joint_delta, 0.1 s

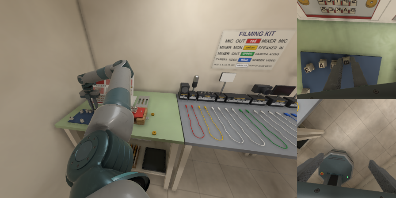R joints 117 29 -90 107 -63 95 -101, 514 -95 257, 0 0 -100, 0 -100 0, 128. L joints 116 58 88 77 72 73 -70, 49 881 33, 0 0 -100, 90 -44 0, 23. Torso joints 617. Base. Head 60 31. Camera 99 81 526, 43 74 -51, 86 -50 0

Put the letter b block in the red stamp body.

L497501507501501494499500
